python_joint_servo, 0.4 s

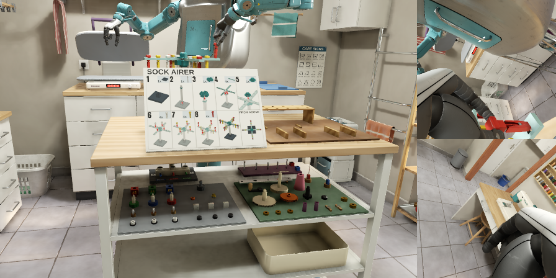R joints -16 65 30 128 61 -77 23, 377 -421 1235, 5 0 -100, 100 0 5, 27, tips 15 18 124, 15 76 125, 6 44 75. L joints 61 93 -66 138 123 -52 -90, 277 233 1242, 38 -22 -90, 40 91 -5, 7, tips 16 -31 124, 15 -61 125, 6 -45 63. Torso joints 536. Base. Camera 1550 1126 1208, -78 -57 -27, -59 80 2
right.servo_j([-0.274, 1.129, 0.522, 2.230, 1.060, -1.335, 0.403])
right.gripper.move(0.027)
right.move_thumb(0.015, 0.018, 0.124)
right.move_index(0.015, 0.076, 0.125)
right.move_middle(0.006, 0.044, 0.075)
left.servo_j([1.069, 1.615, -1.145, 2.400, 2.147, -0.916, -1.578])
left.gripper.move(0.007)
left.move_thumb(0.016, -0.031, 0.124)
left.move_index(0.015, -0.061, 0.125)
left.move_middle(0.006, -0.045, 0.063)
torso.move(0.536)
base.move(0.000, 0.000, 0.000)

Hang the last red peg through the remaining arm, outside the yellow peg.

right.servo_j([-0.275, 1.128, 0.524, 2.231, 1.060, -1.336, 0.403])
right.move_thumb(0.015, 0.017, 0.124)
left.servo_j([0.979, 1.587, -1.221, 2.366, 2.079, -0.836, -1.671])
left.gripper.move(0.000)
left.move_thumb(0.017, -0.041, 0.122)
left.move_index(0.017, -0.051, 0.122)
